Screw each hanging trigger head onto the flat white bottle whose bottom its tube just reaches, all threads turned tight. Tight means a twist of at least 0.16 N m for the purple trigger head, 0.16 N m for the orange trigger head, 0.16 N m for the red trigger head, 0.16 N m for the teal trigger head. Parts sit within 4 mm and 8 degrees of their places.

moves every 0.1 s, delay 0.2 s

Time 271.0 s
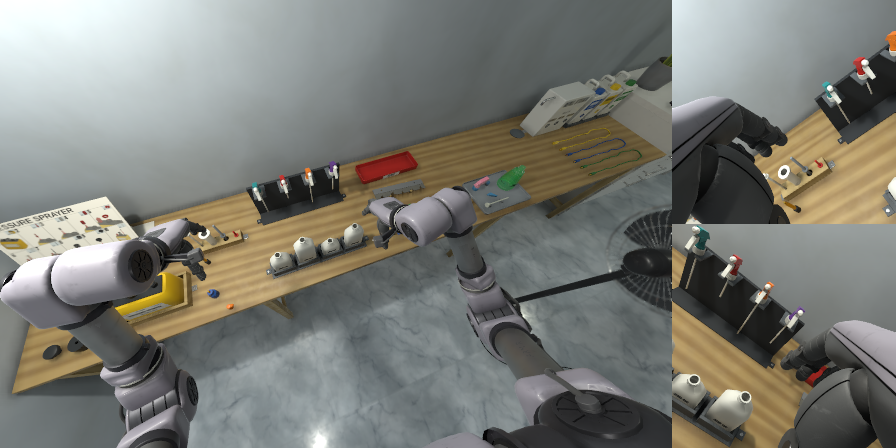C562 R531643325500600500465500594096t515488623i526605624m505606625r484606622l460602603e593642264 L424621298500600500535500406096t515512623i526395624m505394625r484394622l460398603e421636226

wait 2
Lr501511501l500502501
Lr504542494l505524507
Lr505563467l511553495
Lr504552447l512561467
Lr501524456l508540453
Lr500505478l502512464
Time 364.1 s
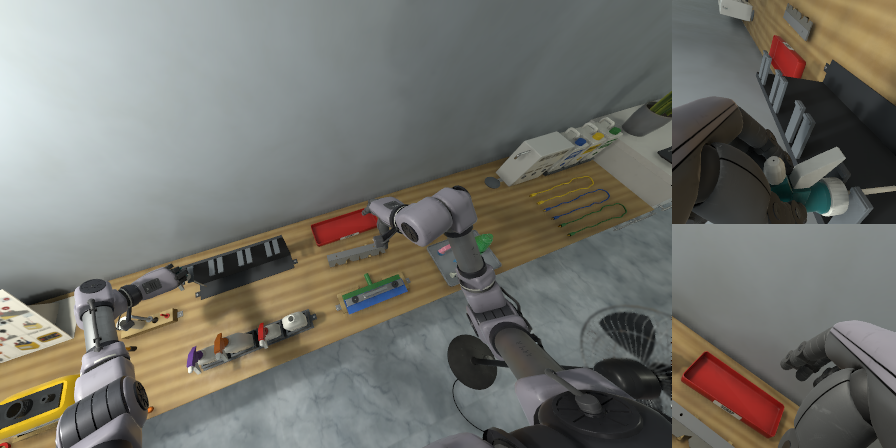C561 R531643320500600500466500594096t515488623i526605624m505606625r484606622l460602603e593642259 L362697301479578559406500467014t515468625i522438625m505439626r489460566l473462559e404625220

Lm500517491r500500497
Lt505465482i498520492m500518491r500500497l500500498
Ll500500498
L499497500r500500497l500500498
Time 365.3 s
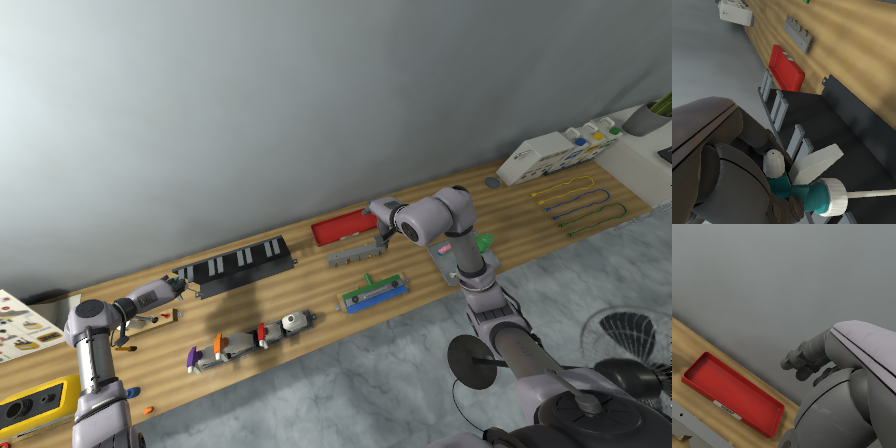C561 R531643320500600500466500594096t515488623i526605624m505606625r484606622l460602603e593642259 L368692285479579558406499466010t515464624i522439625m505439625r488459556l473461552e404636188

L505498486
hold
hold
hold
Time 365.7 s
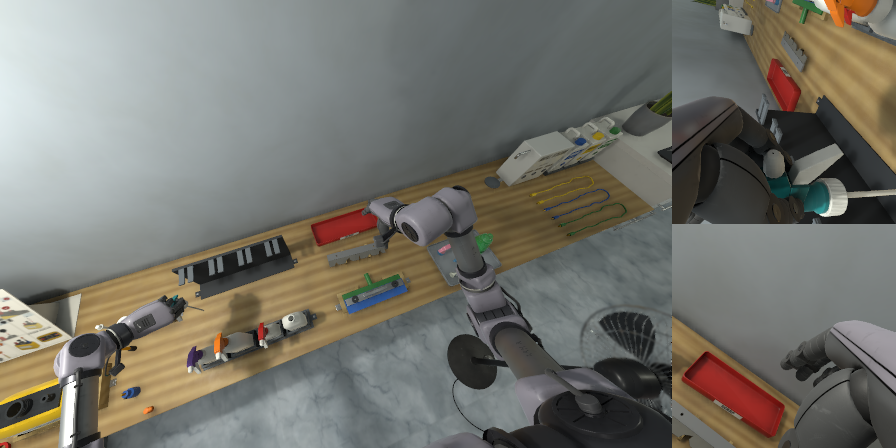C561 R531643320500600500466500594096t515488623i526605624m505606625r484606622l460602603e593642259 L372690275479578559406500466010t515464624i522439625m505439625r488458556l472460552e403635176

B499497500
B498489500
B495478500
B493466500
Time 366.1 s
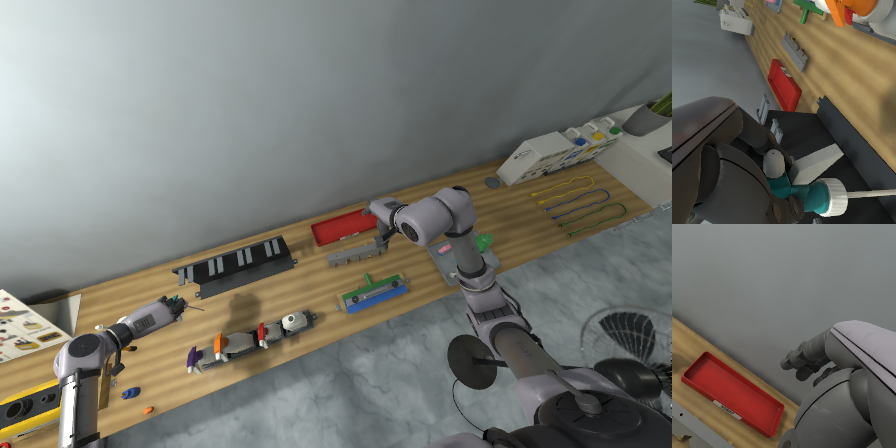C561 R531643320500600500466500594096t515488623i526605624m505606625r484606622l460602603e594642259 L372690275479578559406500467010t515464624i522439625m505439625r488458556l472460552e404635177

B491455500
B489446500
B488439500
B487434501
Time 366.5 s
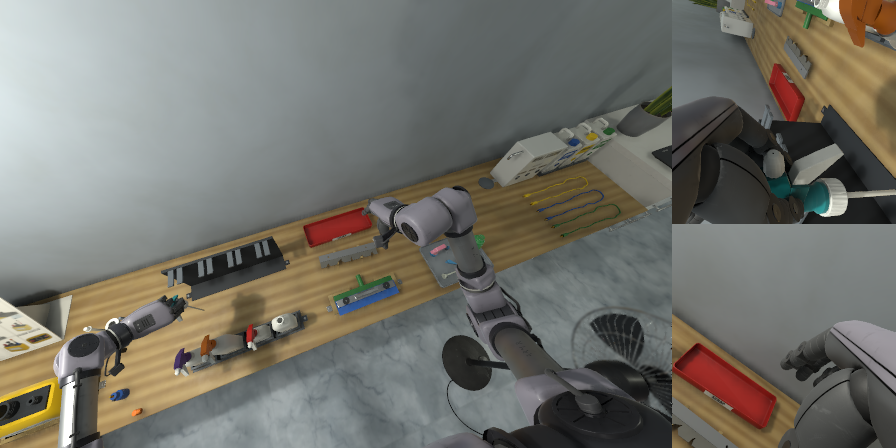C561 R532643325500600500465500594096t515488623i526605624m505606625r484606622l460602603e598642264 L373690279479578558406500466010t515464624i522439625m505439625r488458556l472460552e408635181

B486432501
B486433500
B486434500
B488439500
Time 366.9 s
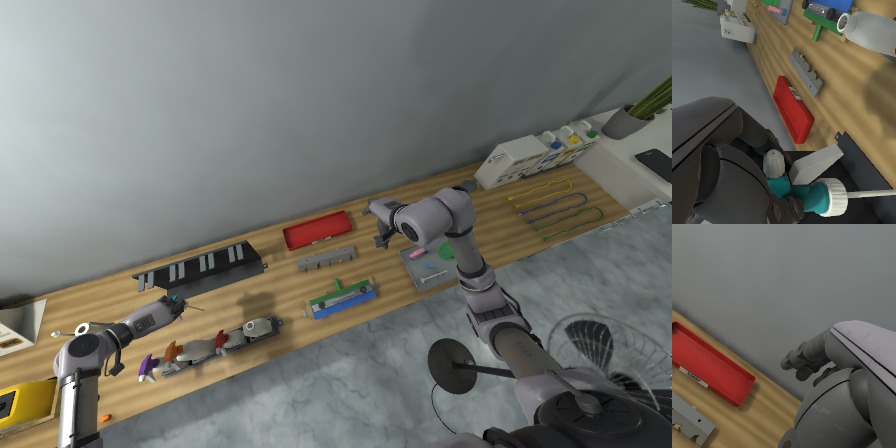C561 R536641327500600500465500594096t515488623i526605624m505606625r484606622l460602603e602640266 L377688282479578559406500466010t515464624i522439625m505439625r488458556l472460552e412633183

B489446500
B491455500
B492464500
B495475500
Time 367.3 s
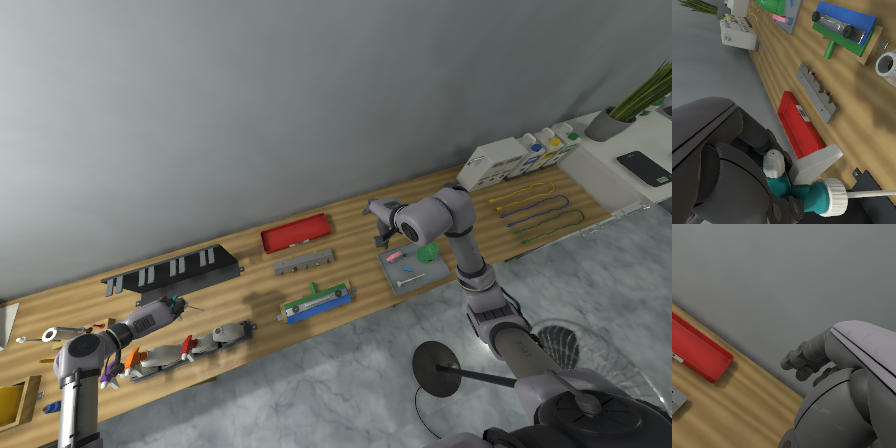C561 R534640327500600500464500593096t515488623i526605624m505606625r484606622l460602603e599639267 L375688280478578558406500465010t515464624i522439625m505439625r488458556l472460552e409632182

B497486500
Lt506466483i498521491m500519490r500499500l500499499
hold
hold
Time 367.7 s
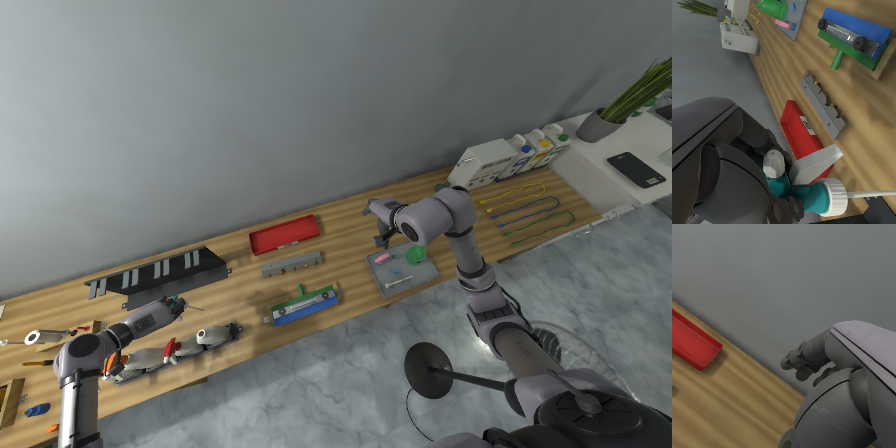C561 R528642325500600500465500594096t515488623i526605624m505606625r484606622l460602603e590640264 L370689280479578559406500466010t515464624i522439625m505439625r488458556l472460552e400633181

hold
hold
L503492500500488500500
L507483500500475499500
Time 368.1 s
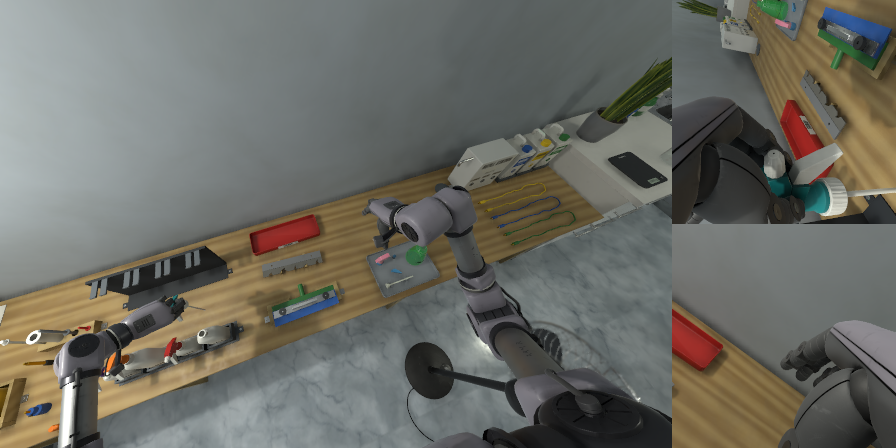C561 R528642325500600500465500594096t515488623i526605624m505606625r484606622l460602603e590640263 L369689279479578559406500466010t515465624i522439625m505440625r488457556l472460551e400633181

L511476500500466499500
L512472502500462499500
L513469504501458499500
L513470503502458499500
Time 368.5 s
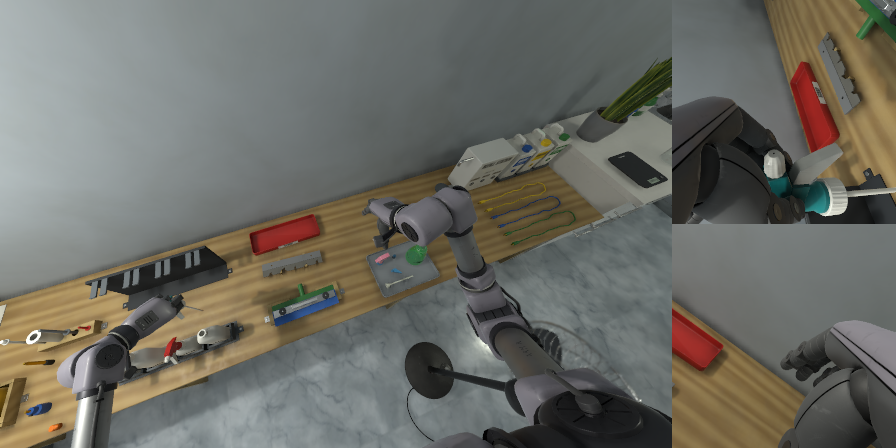C561 R528642325500600500465500594096t515488623i526605624m505606625r484606622l460602603e590640264 L371680279458579544428500430010t516465624i522439625m505440625r488457556l472460551e406637170

L512470501501457500500
L512470497501453500500
L514473491500450500500
L517480480500448500500
